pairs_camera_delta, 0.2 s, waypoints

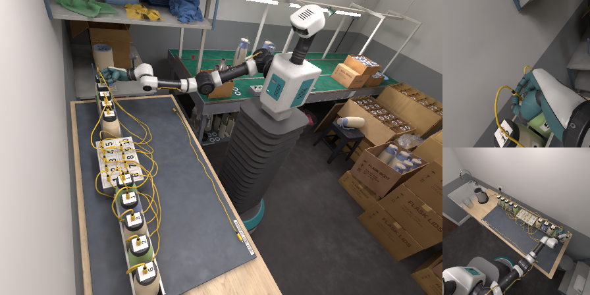R -594 -324 1095, -66 65 -38, -75 -57 33, 0, tips 18 37 106, 19 58 108, 6 45 63, -10 43 56, -22 42 51. Base. Camera 870, 21 -70 -68

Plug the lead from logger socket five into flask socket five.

position x=+0 y=+3 z=+3 rotation rx=-1.5 ry=-0.5 rz=+0.1 thumb thumb_x=+3 thumb_y=+22 thumb_z=-15 index index_x=+4 index_y=-21 index_z=-15 middle middle_x=+0 middle_y=-1 middle_z=+0 ring ring_x=+0 ring_y=+0 ring_z=+0 little little_x=+1 little_y=-1 little_z=+1 | base forward=+0 left=+0 turn_left=+0.0
